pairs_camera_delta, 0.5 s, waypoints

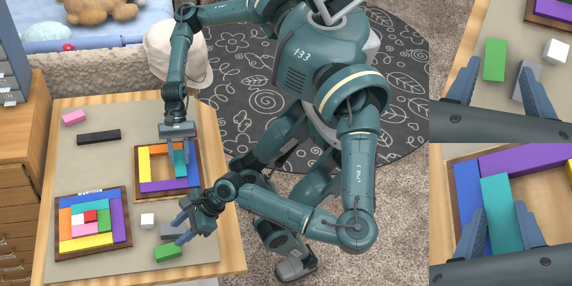R -108 54 1431, 8 99 14, -99 9 -8, 34. L -95 232 1203, -63 61 48, -23 -73 64, 47. Base. Camera 1163, 0 -66 -75

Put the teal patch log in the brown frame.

R: position x=+0 y=+0 z=+2 rotation rx=-0.1 ry=+0.3 rz=+0.4 grip=+15 | L: position x=+0 y=+0 z=+0 | base forward=+0 left=+0 turn_left=+0.0
